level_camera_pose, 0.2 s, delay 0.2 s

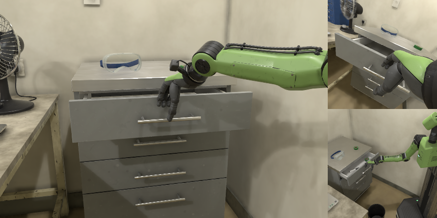R 5 217 783, -31 94 12, -29 -22 93, 73, tips 15 3 125, 21 91 126, 4 91 125, -12 91 122. Camera 1022, 0 27 96, 100 0 0
R501554446469594512471478593073t500500500i500500500m500500500r500500500

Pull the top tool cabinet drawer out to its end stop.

R501557447469594513471478593073t500499500
